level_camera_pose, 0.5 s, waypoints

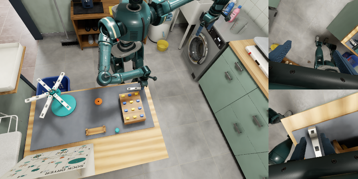R 140 1020 605, -1 100 -1, 13 0 -99, 38. L 511 608 809, 0 100 0, -80 0 -60, 110. Base. Camera 1070, 6 87 49, 100 -7 0
R535755401499600499513500401038 L628652452500600500420500440110 B500500500

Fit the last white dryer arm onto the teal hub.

R535762401
